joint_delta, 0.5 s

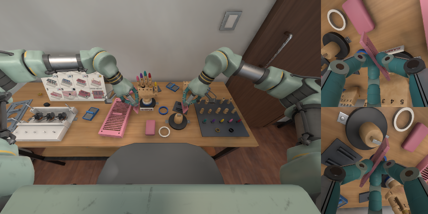R joints 81 44 -78 109 -112 97 125, 462 -138 161, -6 34 -94, 3 94 34, 1, tips 0 -11 147, 6 5 146, -6 5 146. L joints 101 43 -106 109 -93 74 129, 460 129 162, -6 -34 -94, -1 94 -34, 1, tips 0 11 147, 5 -5 146, -6 -5 145. Torso joints 344. Base. Head 0 52. Camera 102 -4 591, 61 0 -79, 0 -100 0

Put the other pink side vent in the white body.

R501500500501499501501499t500514492i485490489m514491491 L500501500501500500500499t500487493i485510489m513509491 B501589500
